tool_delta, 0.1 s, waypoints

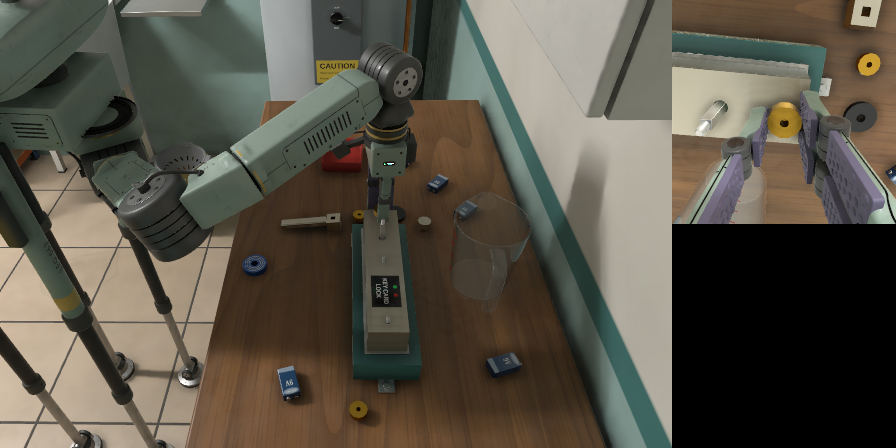R 70 581 669, 0 100 0, -7 0 100, 23. Base. Camera 702, -1 68 73, 100 2 0

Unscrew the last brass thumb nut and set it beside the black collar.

R500500498500500474497 B500501500
